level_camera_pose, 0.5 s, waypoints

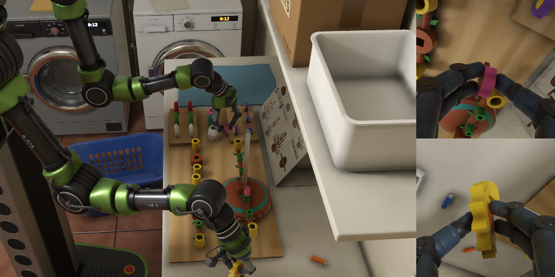R 72 1061 723, 11 99 11, -71 0 71, 11, tips 0 -15 146, 12 12 147, -12 14 146. L 58 1096 1311, 7 99 -14, 93 -1 38, 10, tips 0 16 144, 12 -9 146, -12 -14 146. Base. Camera 1233, 0 66 75, 100 0 0
R518765431511599511429500571011t500500500i500500500m500500500 L515774578507599486593499538010t500500500i500500500m500500500 B500500500

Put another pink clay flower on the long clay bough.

R518765431512599511429500571000t500522490i500487495m500482492 L521769545504599485597500523000t500493498i500509496m500507497
